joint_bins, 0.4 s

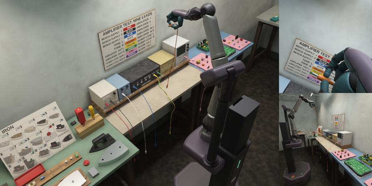R joints 15 -3 -5 41 28 81 -5, 432 -7 1470, 46 23 -86, 88 -3 47, 0, tips 18 34 106, 19 54 108, 7 45 63, -10 42 56, -22 41 51. Torso joints 547. Base. Camera -476 949 2113, 60 -46 -65, -65 -76 -6

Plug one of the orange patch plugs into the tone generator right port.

108 120 182 134 50 114 183 0 128 128 128 128 128 128 128 128 128 128 128 128 128 128 128 128 128 128 128
